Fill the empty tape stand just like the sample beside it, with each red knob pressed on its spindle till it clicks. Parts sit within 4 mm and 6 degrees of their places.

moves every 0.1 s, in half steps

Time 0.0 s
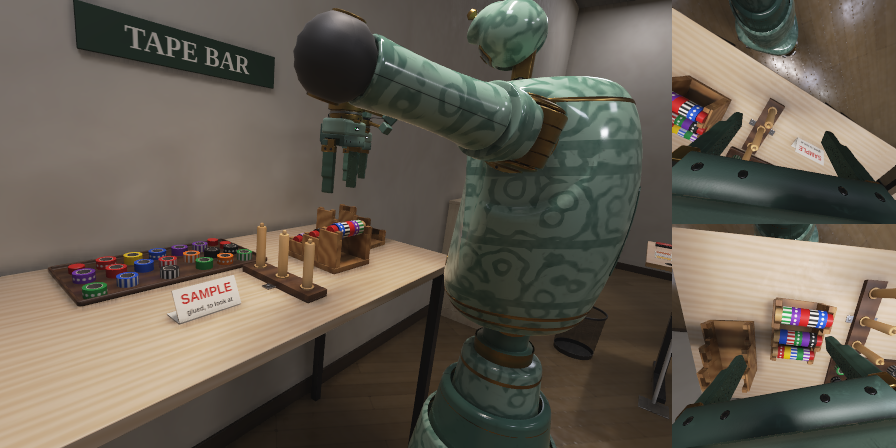C513 R513525503500600500461500408110e565467554 L503523427500600501461501408110e497479354

hold
B500503497
B499509489
R500498498 L500500498 B497518478
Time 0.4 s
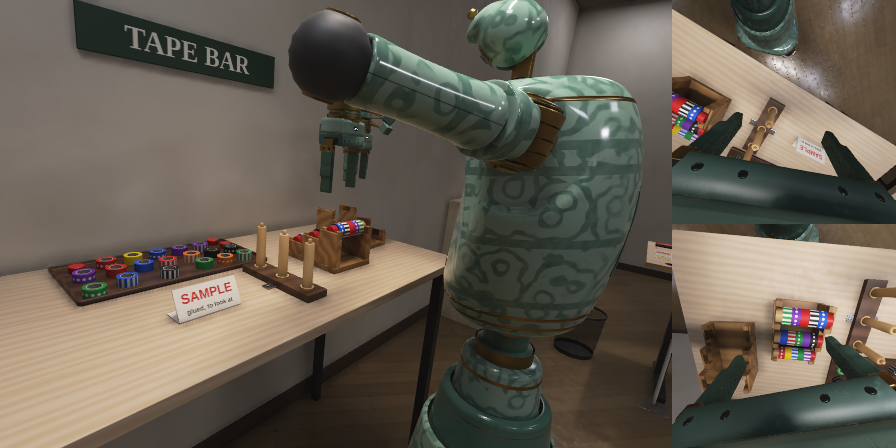C513 R514525503500600500459500409110e566467553 L502523427500600501459501409110e495479354

B496527468
R501498496 B495535459
B494541451
B494546445
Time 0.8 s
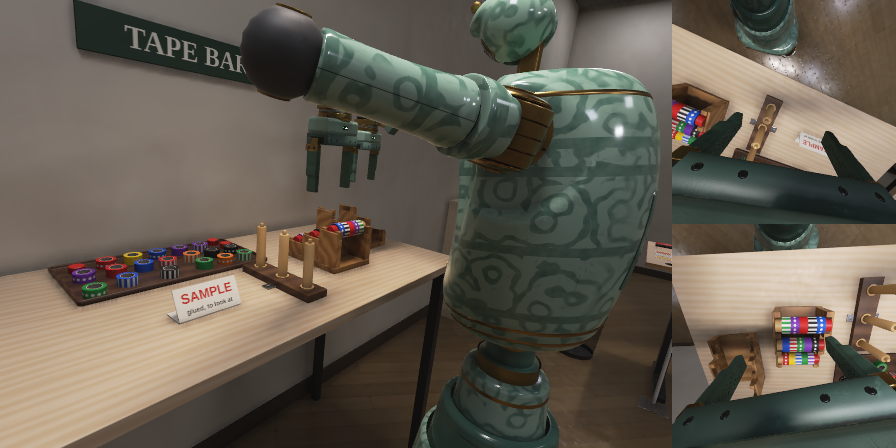C513 R519525499500600500448500415110e576467543 L497523425500600501448501415110e483479354

B494549441
B494551440
B494550441
B495548443
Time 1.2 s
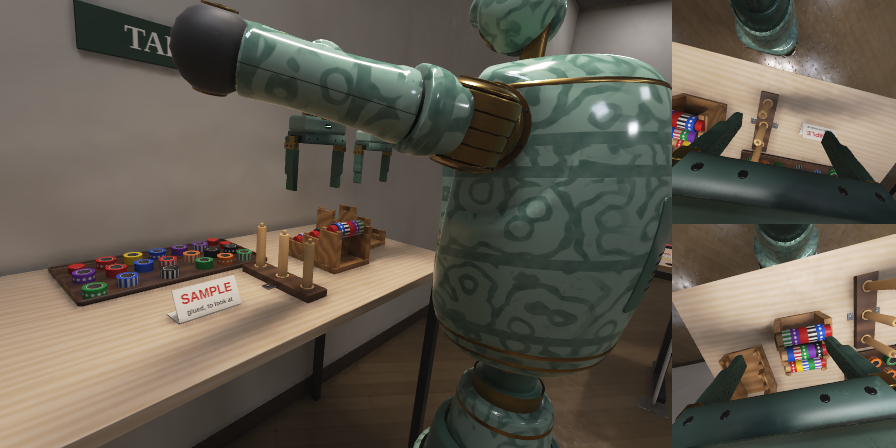C513 R524525492500600500433500425110e589467526 L490523423500600501434501425110e463479356

B495543448
B495538455
B496531464
B497522473
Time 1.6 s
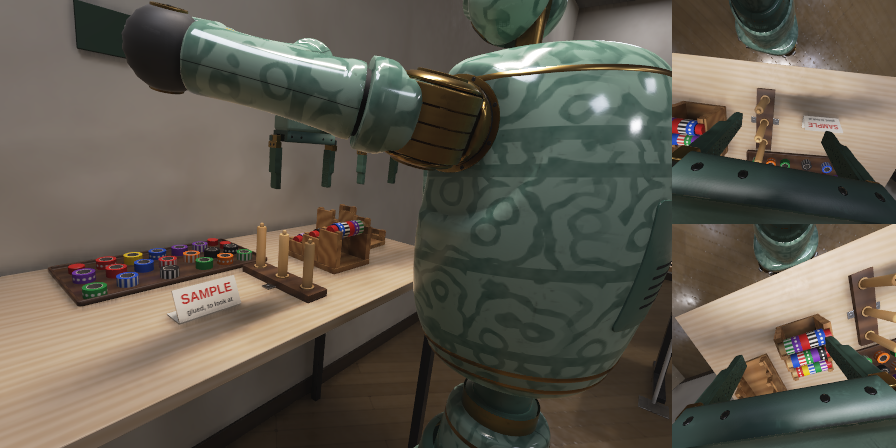C513 R527525487500600500425500434110e596467512 L484523423501600501425501434110e448479361

B498513484
hold
L504498501
hold
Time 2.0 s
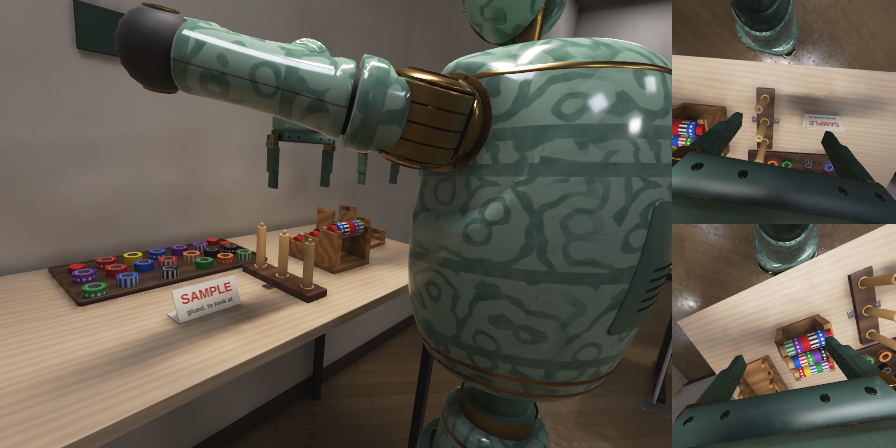C513 R528525487500600500423500436110e597467509 L484523424501600501424501436110e446479362

hold
hold
R505500503502512500500
R510500511504526499500
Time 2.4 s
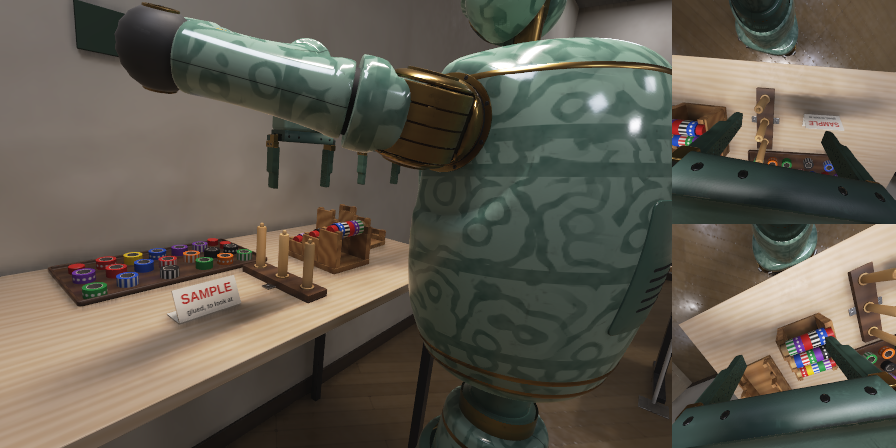C513 R528525488500600501420500441110e598467509 L484523423501600501424501436110e446479362

R517500520506548501500
R522502527508568501500
R525502531510580503500
R527502534513586504500
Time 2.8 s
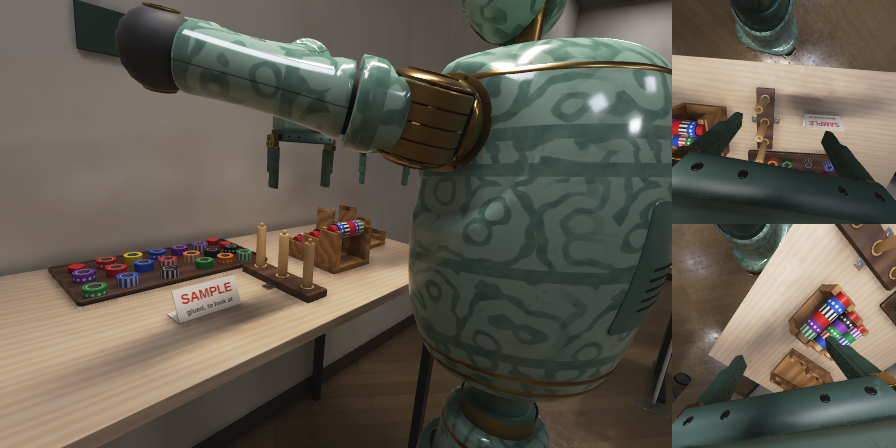C513 R532526493501600506402502480110e602468510 L484523423501600501424501436110e446479362

R527502534513588506500
R529502534513588506500
R529502534513588508500
R527502534514588512500
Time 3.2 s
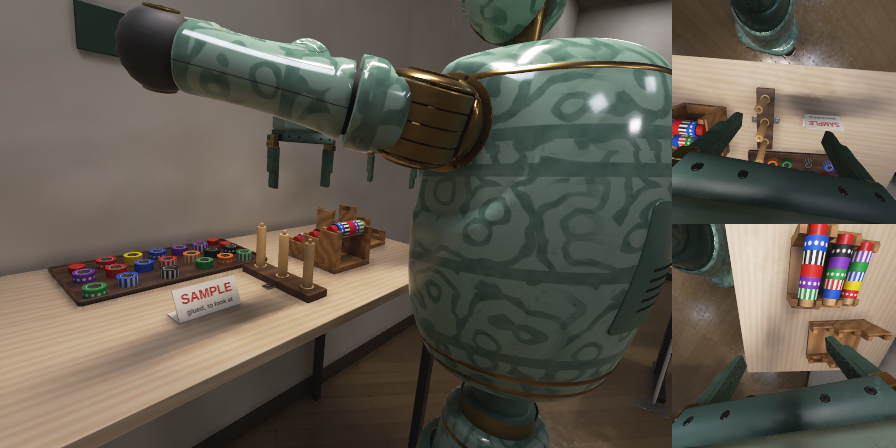C513 R539526501502599516414494551110e607469511 L484523423501600501424501436110e446479362

R527502534514588514500
R527500534514588514500
R527500534514588516500
R527502534517586518500
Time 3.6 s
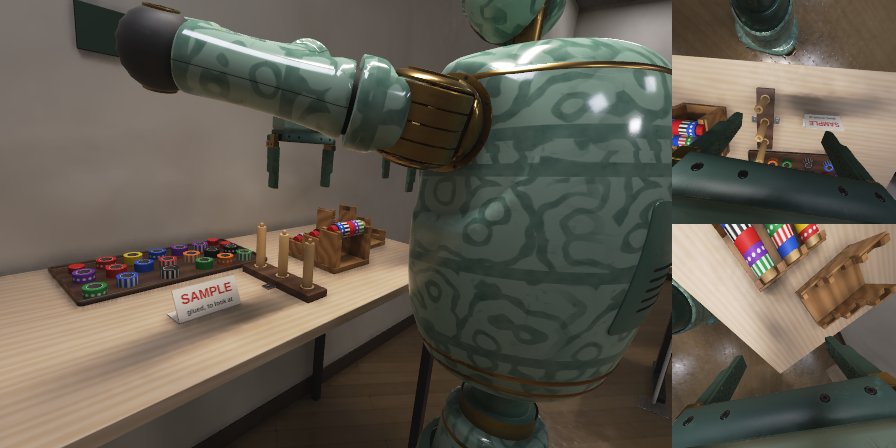C513 R544527509504597524464479591110e613471512 L484523423501600501424501436110e446479362

R529502534517586520500
R529502534515586522500
R527502534516584526500
R527500534518584526500
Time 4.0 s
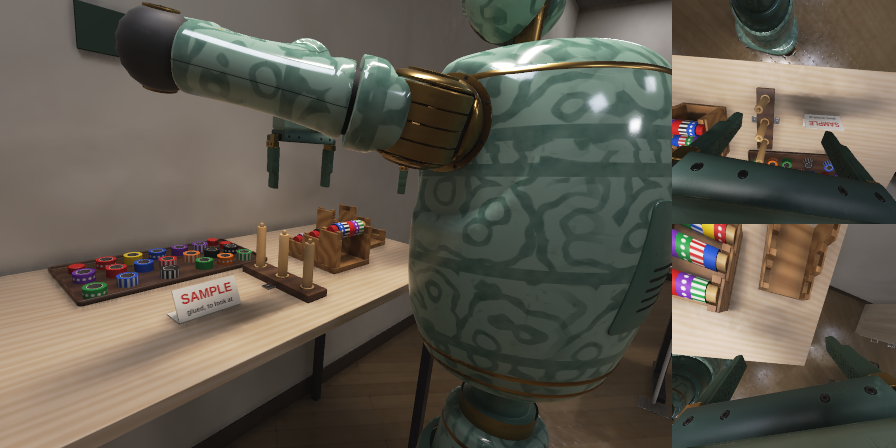C513 R550527517505595532528468590110e619474513 L484523423501600501424501436110e446479362

R527500533518584528500
R527500533516582530500
R529502534517582532500
R529502534517582532500
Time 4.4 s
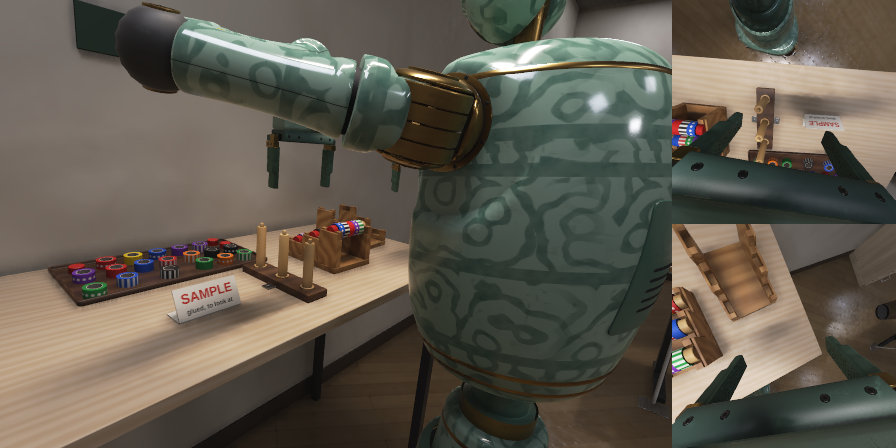C513 R556528524507591540581472552110e624478513 L484523423501600501424501436110e446479362

R527502534519580534500
R527502533519578536500
R524500529517568534500e524502497
R522500525514556528500e520490495
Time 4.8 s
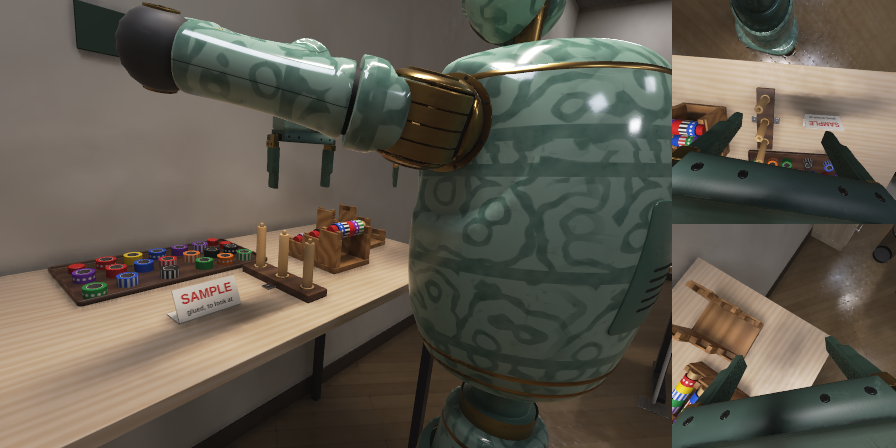C513 R562528531508588547600492499110e629481513 L484523423501600501424501436110e446479362

R515498518509540521500
R507498509506524513500
R503500504503510506500
hold
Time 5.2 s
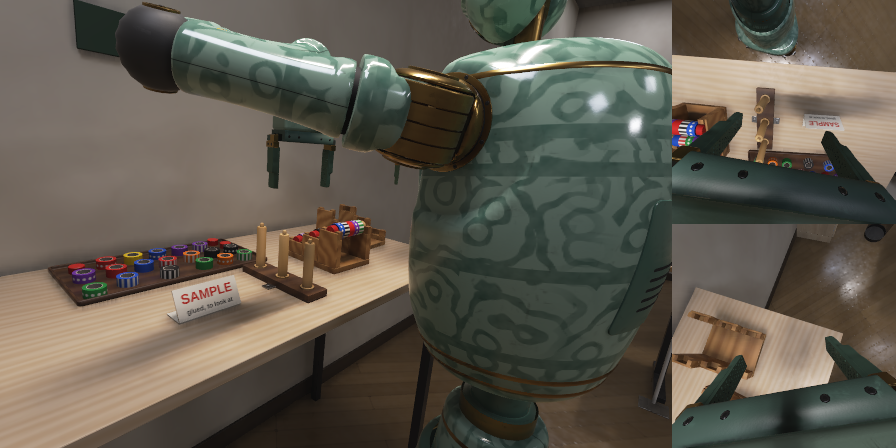C513 R563528533508587549599500484110e631481513 L484523423500600501424501436110e446479362

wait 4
L500500502
L499502508504498501500
L496504515506496501500
L495504519510494501500e500502498
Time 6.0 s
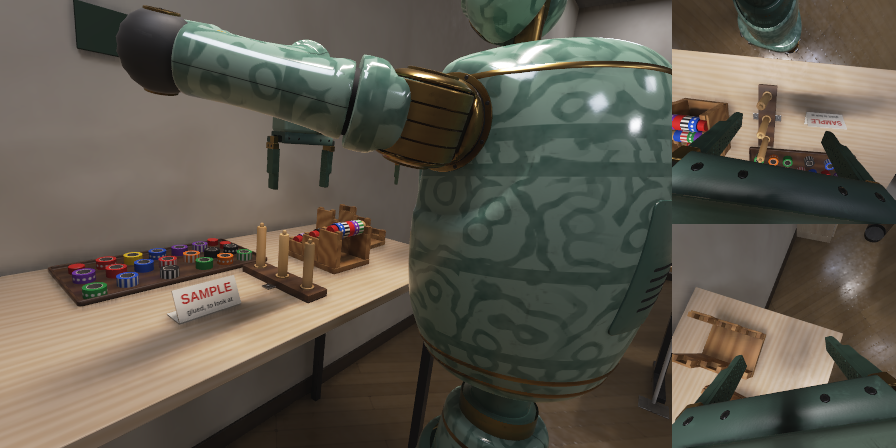C513 R563528533508587549599500484110e631481513 L483524426500600504425502434110e446479362

L494506525512492502500e500498498
Re500492498 L490506532514492502500e501498504
L488506540519492503500e500502502
L486506546523492503500e500504502
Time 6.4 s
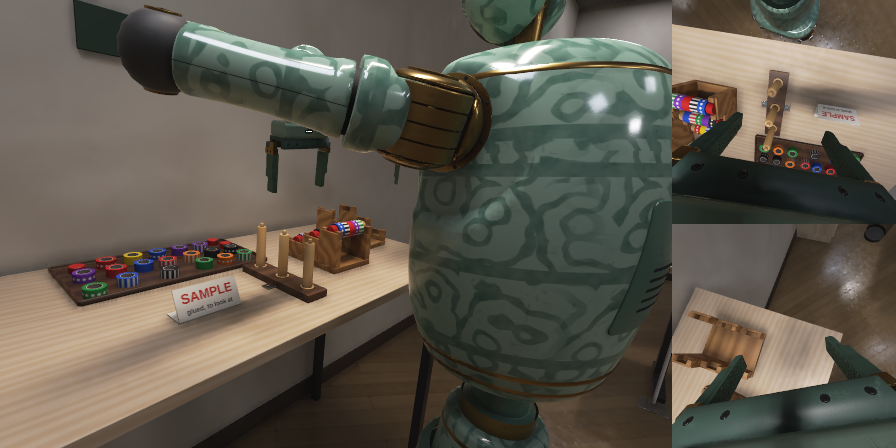C513 R563528533508587549599500484110e631480513 L481525433498599515429509430110e446479363

L483506553525492505500e498508502
L480504559527492506500e499506504
L479502564531494506500e501504504
L477498568535496507500e500504502
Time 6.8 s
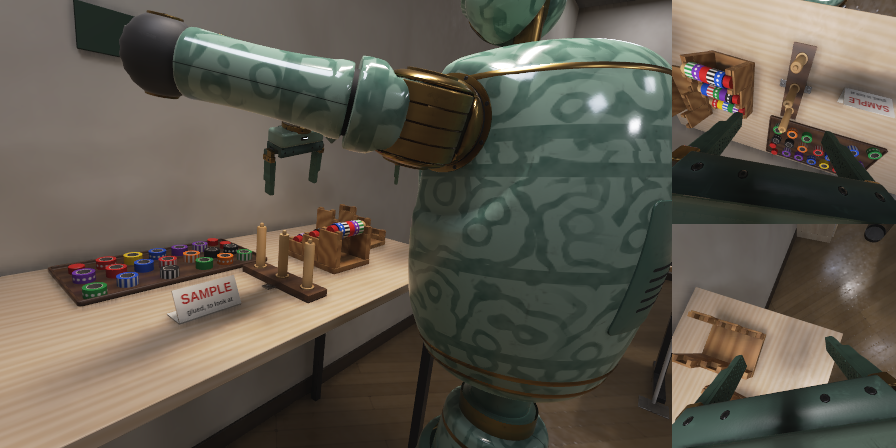C513 R563528533508587549599500484110e631480513 L477526447493593535432521430110e445480364

L474494572538498509500e498508500
L475488576540500510500e499510504
L477480578542504512500e499512504
L481474578544510514500e501508506
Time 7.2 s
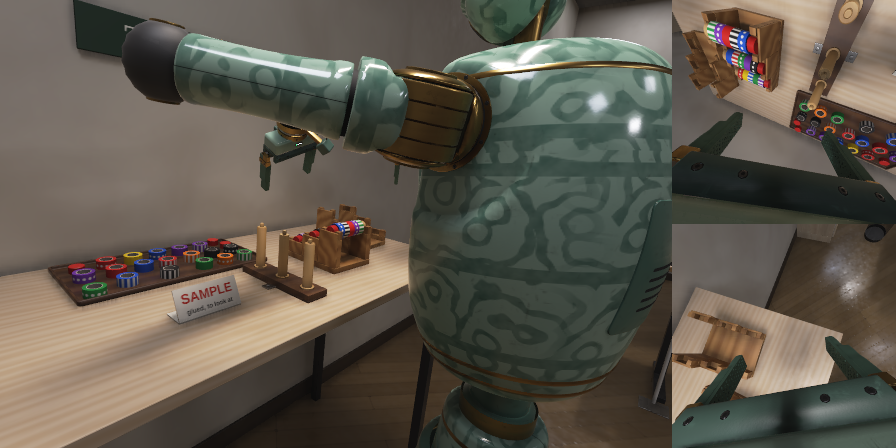C513 R563528533508587549599500484110e631480513 L472523463487579560429535439110e445482365

L485470577547514516500e501508506
L490466574547518519500e498508502
L500462569546524522500e499512504
L511460561544530524500e498510502
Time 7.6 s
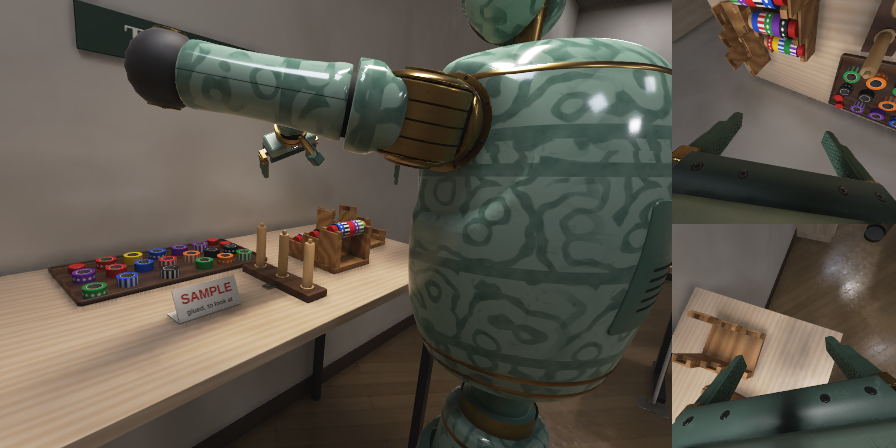C513 R563528533508587549599500484110e631480513 L471516479489553584416541464110e445483367

L524462551542536526500e498514502
L536468541540540529500e498512502
L547476530537544531500e498514502
L559486518531550534500e498514502
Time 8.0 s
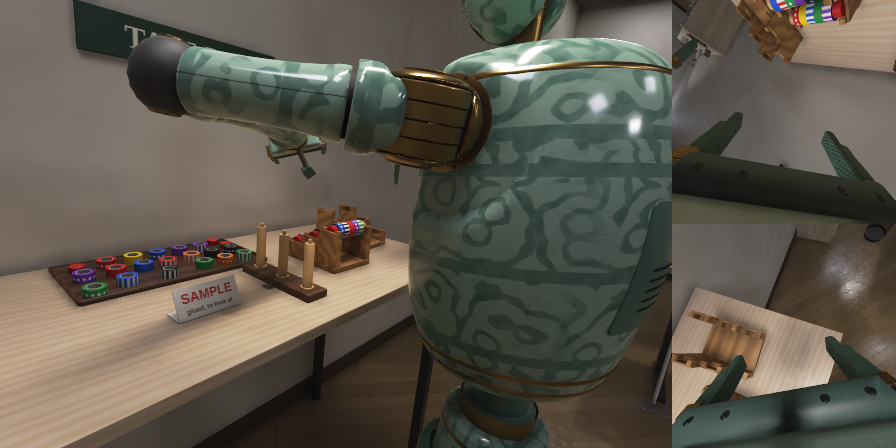C513 R563528533508587549599500484110e631480513 L479510487509527596403526501110e445485368

L569500504525554537500e501512508
L576518491522556539500e501510508
L576534477516558540500
L568542470512558545500
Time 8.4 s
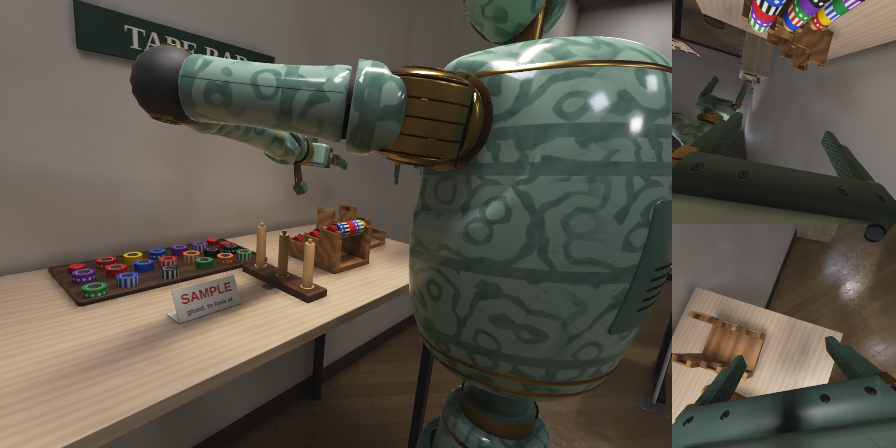C513 R563528533508587549599500484110e631480513 L494515484541521589410495543110e445487369

L553536472511556551500e502498512
L535536475508554557500e502488516
L517544475505550560500e505480520
L498554474499548563500e505482520
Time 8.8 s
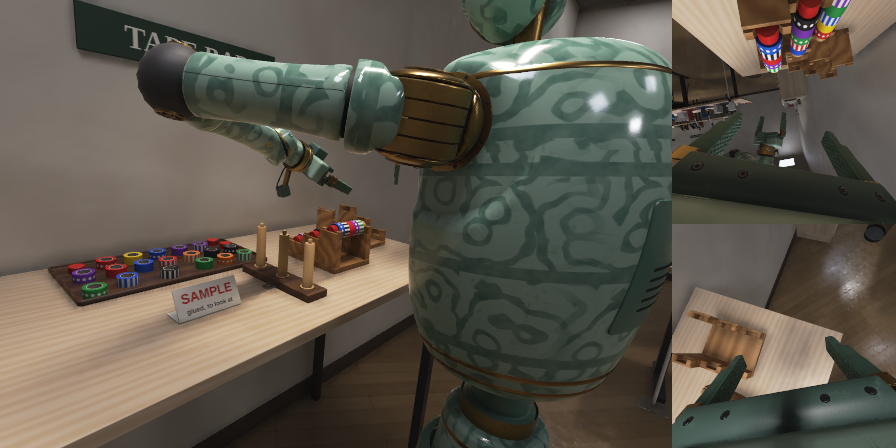C513 R563528533508587549599500484110e631480513 L500524479560538571442460571110e446486372

L478560471493542564500e505482518
L457570470487536564500e504484516
L441566470485532565500e507480517
L425560470483528565500e507480519
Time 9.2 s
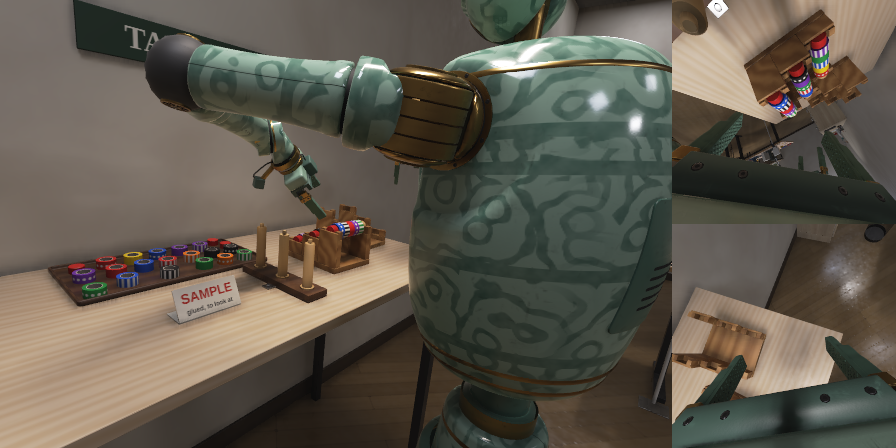C513 R563528533508587549599500484110e631480513 L490538473550570551486449585110e447483375

L413552472479522564500e507480517
L401542474478514560500e507484517
L396528477478510558500e506482513
L394516477480506557500e506484515
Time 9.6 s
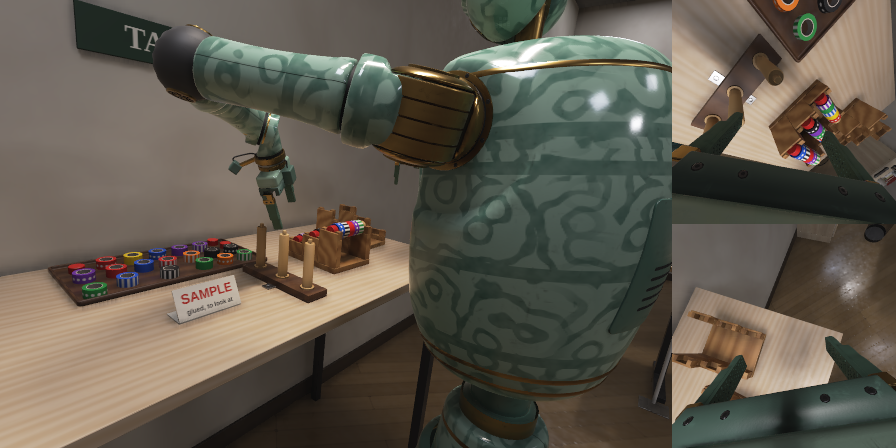C513 R563528533508587549599500484110e631480513 L472546468523590536512460591110e448479378

L394506479479502553500e506486513
L398494480481498549500e506488513
L406488479482496547500e506488513
L412480480486494542500e506488511
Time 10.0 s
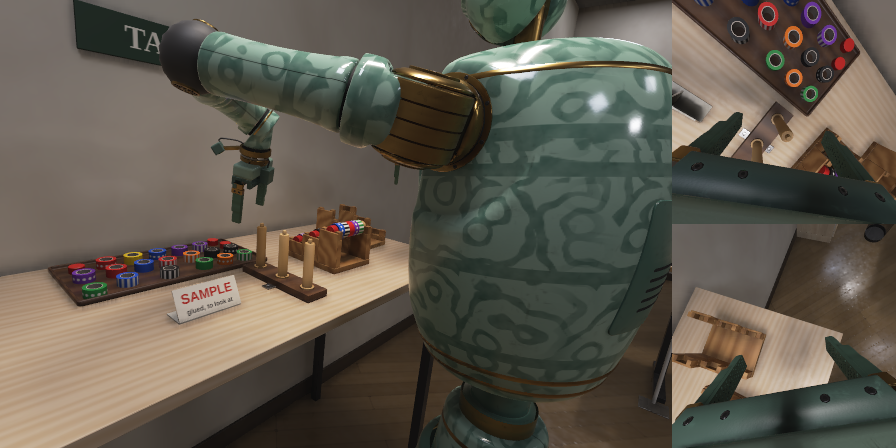C513 R563528533508587549599500484110e631480513 L448545463484596522523482596110e449477381

L421476483487492538500e505488505
L431472484489492534500e505490507
L443474486490492530500e505494505
L452474489494494525500e503492506
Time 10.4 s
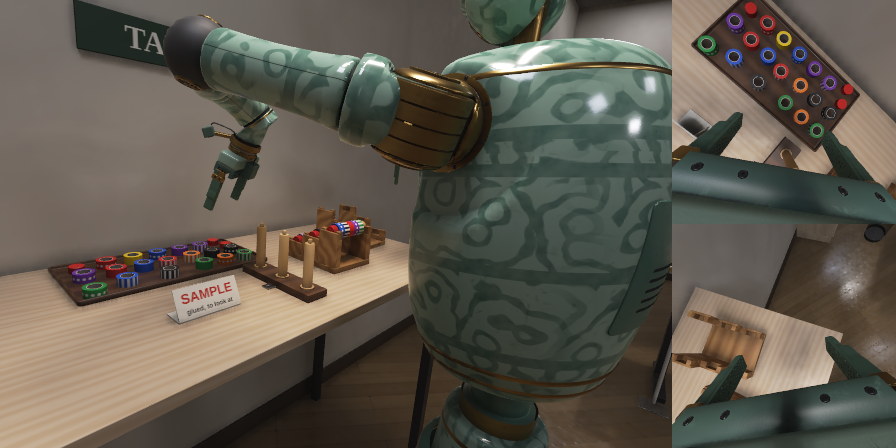C513 R563528533508587549599500484110e631480513 L434540460461591513520495598110e450475382

L460476490495494521500e501492504
L470480490494494515500e501494504
L479486493495496511500e501498504
L487492496499498506500
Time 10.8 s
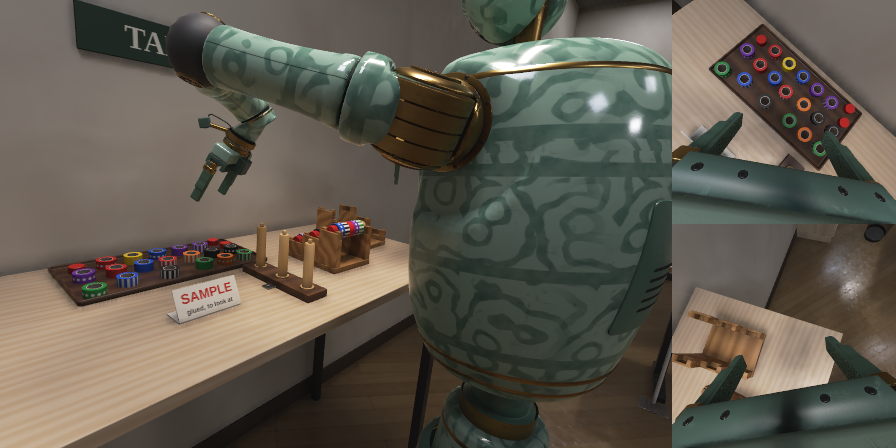C513 R563528533508587549599500484110e631480513 L427536459452587509517500599110e450474383

hold
L500498500500500502500
hold
hold
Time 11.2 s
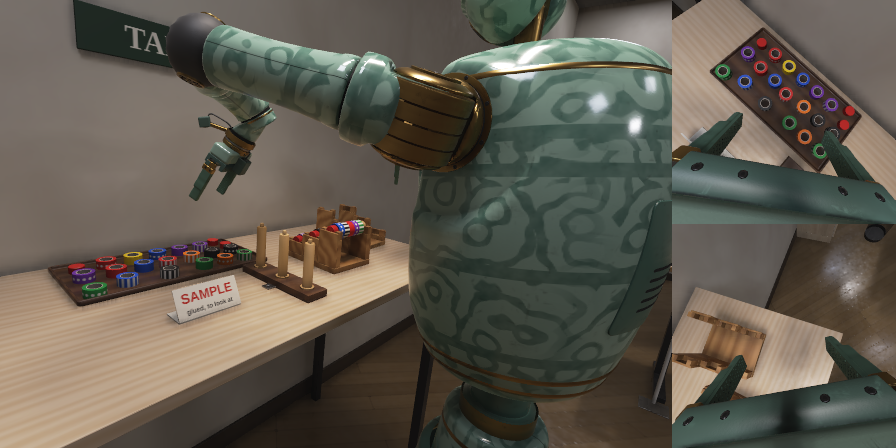C513 R563528533508587549599500484110e631480513 L427536459451586509517500599110e450474383

hold
L502498498
R502498500
R502496500e498506502 Le498504500
R502496498500502500500e498510502 L500498500
